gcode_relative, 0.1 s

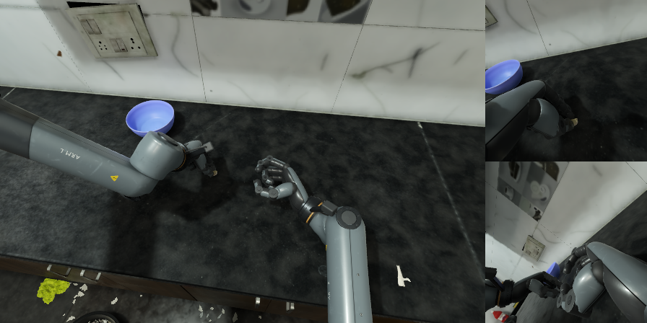R 538 -116 92, 0 100 1, 100 0 0, 7, tips 17 30 108, 25 63 109, 6 44 75, -13 40 67. L 576 9 41, -1 -38 -93, -94 -32 14, 0, tips 16 -40 123, 24 -53 125, 6 -44 70, -13 -40 62. Camera 211 -139 584, 60 9 -80, 14 -99 -1

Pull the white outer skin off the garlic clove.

T1 G91 G1 X0.2 Y4.0 Z-0.6 A-0.1 B0.5 C0.0 S7.5
T2 G91 G1 X-0.8 Y-0.1 Z5.0 A-3.1 B-0.2 C-0.2 S0.0
